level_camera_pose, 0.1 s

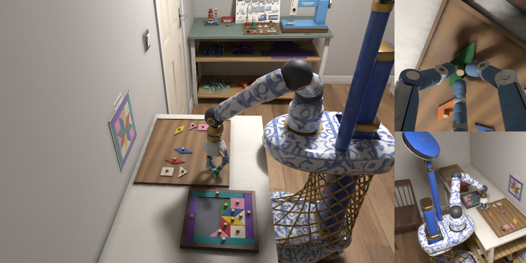R 33 880 955, -1 100 0, -99 -1 10, 18, tips 0 -17 147, 15 8 147, -15 8 147. Base. Camera 1717, -3 59 81, 100 5 0
R508720489499600500401499510018t500500500i500500500m500500500 B500500500

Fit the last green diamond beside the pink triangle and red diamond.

R508722488499600500401499510008t500505500i495497500m505498500
